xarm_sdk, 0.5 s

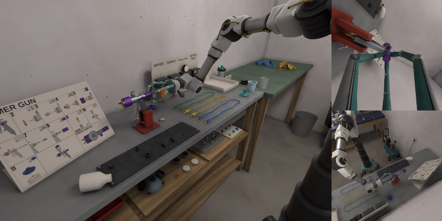R 500 -594 185, 90 44 0, 1 -1 100, 24, tips 0 -18 199, 16 9 198, -16 10 199. Base. Camera 671 247 530, -26 -85 -46, -95 30 -2
arm.set_servo_cartesian([499.8, -594.4, 185.0, 90.1, -0.6, 115.9])
arm.set_gripper_position(116)
arm.move_thumb(0.0, -18.0, 198.6)
arm.move_index(16.1, 8.8, 198.2)
arm.move_middle(-15.9, 9.6, 198.5)
base.move(0.0, 0.0, 0.0)

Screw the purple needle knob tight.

arm.set_servo_cartesian([499.3, -594.4, 185.1, 91.3, 68.7, 116.9])
arm.set_gripper_position(110)
arm.move_thumb(0.0, -17.6, 198.5)
arm.move_index(15.5, 9.3, 198.9)
arm.move_middle(-15.1, 9.7, 199.0)
base.move(-0.1, -0.1, 0.0)
